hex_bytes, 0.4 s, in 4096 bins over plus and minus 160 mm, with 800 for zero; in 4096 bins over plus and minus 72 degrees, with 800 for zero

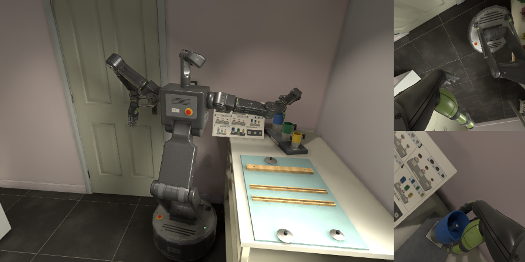R 646 614 1644, 0 100 1, -29 -1 96, 82, tips 15 -2 125, 23 95 126, 7 95 125, -10 40 66, -21 39 59. L -429 623 1513, 12 30 -95, 19 -94 -27, 96, tips 15 12 123, 21 -106 124, 4 -106 125, -13 -107 122, -28 -104 102. Base. Camera 785, 1 42 91, 100 -2 0

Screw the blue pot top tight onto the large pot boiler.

80280182C8008008006A480E9647F77F478480E7F27807F38008027E280B8017DA800800800800800800000800800800800800800800800800800800800800800800800800800
